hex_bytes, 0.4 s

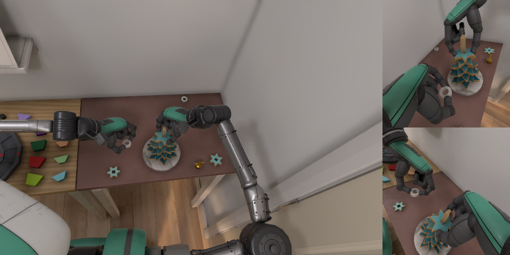R 19 694 367, -26 94 -24, -65 1 76, 24, tips 16 19 124, 15 70 125, 7 45 65, -10 42 58, -21 41 53. L -94 723 334, 35 91 -21, -52 0 -86, 10, tips 17 -29 106, 18 -63 108, 7 -45 62, -10 -43 56, -22 -42 51. Base. Camera 1667, 13 86 50, 99 -15 0

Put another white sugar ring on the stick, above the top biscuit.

80A7F77EC800800800C067F77B78097F884F8148008008008008008008008008008008008007F57F97FBFFF800800800800800800800800800800800800800800800800800800
